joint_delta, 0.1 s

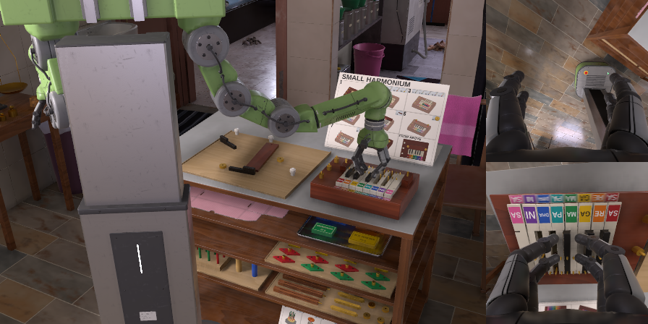R joints 77 21 26 55 132 130 -3, 189 -696 887, -2 2 -100, 53 85 1, 23, tips 19 -19 147, 18 20 147, -18 20 146, -18 -20 146. L joints 26 -35 92 60 70 -160 135, 398 348 1011, 0 0 -100, 0 -100 0, 126, tips 18 74 147, 18 -74 147, -18 -74 147, -18 74 147. Torso joints 769. Base. Camera -1350 -281 1715, 89 0 -45, -2 -100 -4

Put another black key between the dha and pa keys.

R496493518503484524483501t500500500i500500500m500500500r500500500 B500500500
